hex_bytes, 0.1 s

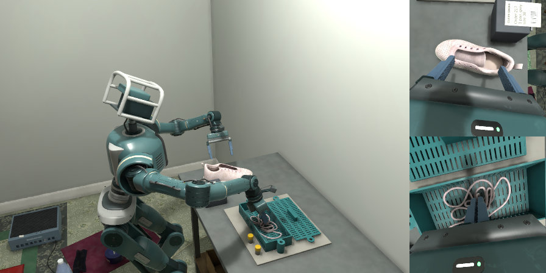R 216 1082 1282, 34 94 0, 31 -11 -95, 4. L 46 996 1702, 15 84 -53, -99 9 -13, 100. Base. Camera 1133, -2 46 89, 100 4 0

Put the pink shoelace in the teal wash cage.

8018008008077F5801FF37F97F18227FC80D7FC181800800800
